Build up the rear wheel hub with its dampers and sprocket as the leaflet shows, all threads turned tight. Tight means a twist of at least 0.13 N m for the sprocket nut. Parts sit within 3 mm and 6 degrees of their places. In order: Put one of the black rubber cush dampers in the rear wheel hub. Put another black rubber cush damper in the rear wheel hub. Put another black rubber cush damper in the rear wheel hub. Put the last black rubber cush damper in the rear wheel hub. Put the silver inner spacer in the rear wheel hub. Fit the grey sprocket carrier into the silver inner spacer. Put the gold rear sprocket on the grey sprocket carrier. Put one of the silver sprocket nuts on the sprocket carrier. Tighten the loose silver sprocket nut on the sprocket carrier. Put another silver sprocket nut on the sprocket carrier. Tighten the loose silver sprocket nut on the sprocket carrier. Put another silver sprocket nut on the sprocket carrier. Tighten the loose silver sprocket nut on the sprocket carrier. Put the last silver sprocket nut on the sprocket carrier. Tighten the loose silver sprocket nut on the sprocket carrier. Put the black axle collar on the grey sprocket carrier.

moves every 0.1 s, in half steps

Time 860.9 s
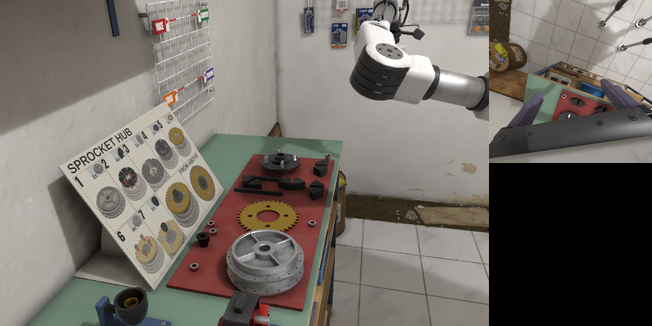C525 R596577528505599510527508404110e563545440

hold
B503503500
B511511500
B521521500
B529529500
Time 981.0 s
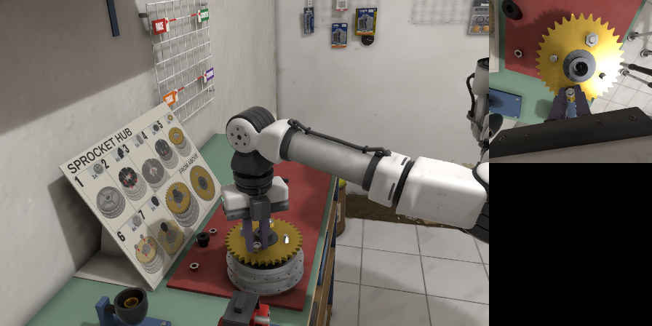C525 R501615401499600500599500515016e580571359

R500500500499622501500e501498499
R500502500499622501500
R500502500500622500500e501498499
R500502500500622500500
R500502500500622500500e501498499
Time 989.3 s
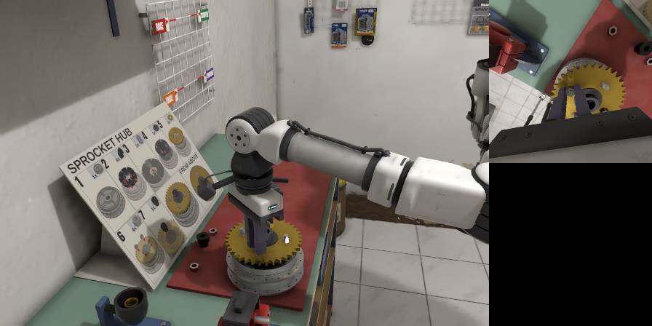C525 R501615401500600499458500591016e580571359

R500500500500614500510e501496499
R500500500500574500508
R500500500500530500500
hold
hold
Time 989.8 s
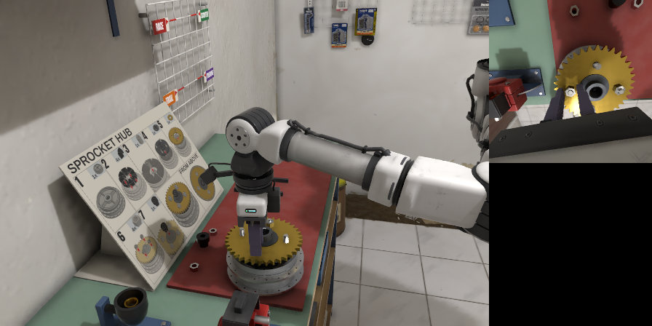C525 R501615401500600500511501599024e580571359

hold
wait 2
R500500500500452500500
R500500500500402500500e500502500
R500500500500380500500
R500500500500380500500e501496499
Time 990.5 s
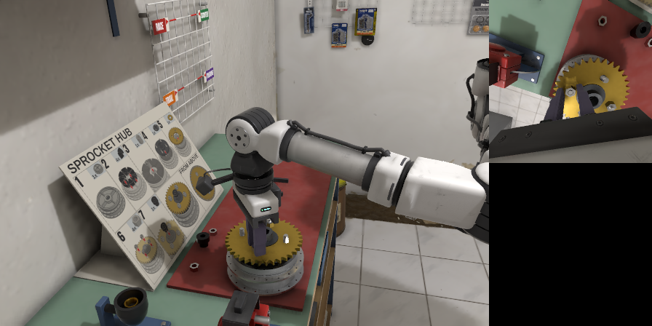C525 R501615401500600499458500591024e580571359

R500500500500378500500
R500500500500378500500e500500500
R500500500500378500500
R500500500500378500500e501496499
R500500500500378500500
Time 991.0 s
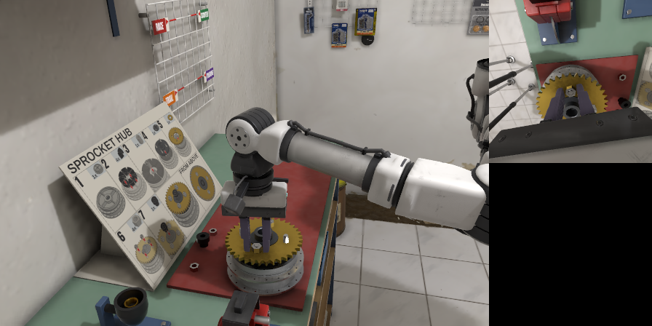C525 R501616401500600500400500504024e580571359

R500500500500380500500e499494499
R500500500500380500500
R500500500500378500500
R500500500500378500500e497498500
R500500500500378500500
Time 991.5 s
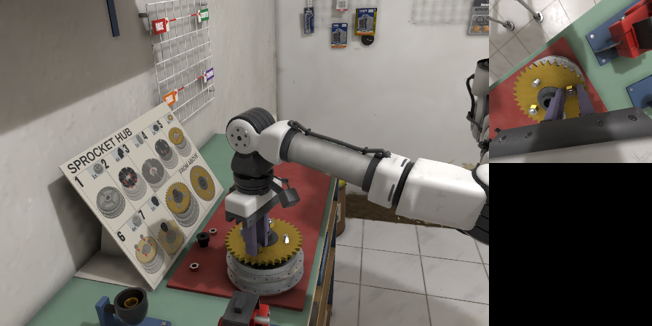C525 R501616401500600500450499413024e580571359

R500500500500378500500e501496499
R500500500500380500500
R500500500500380500500e500500500
R500500500500378500500e501498499
R500500500500378500500
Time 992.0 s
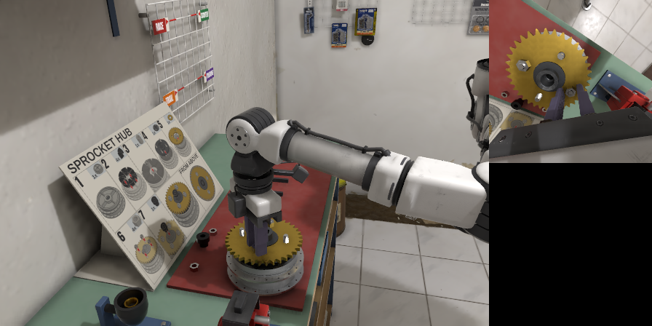C525 R501616401500600499554500416024e580571359

R500500500500378500500e499498499
R500500500500378500500
R500500500500378500500e500496497
R500500500501380501500
R500500500501388501483e501498499
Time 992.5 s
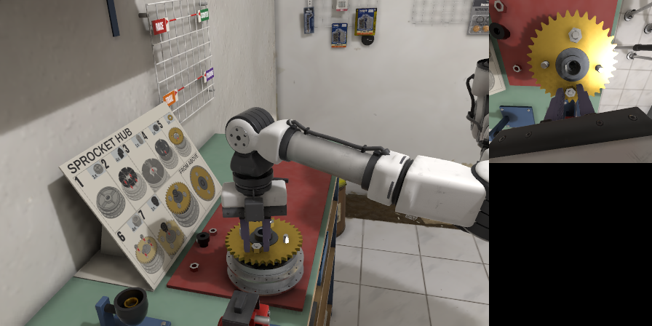C525 R501615401500600499600500509024e580571359

R500500500500428500500
R500500500500470500500
R500500500
hold
hold
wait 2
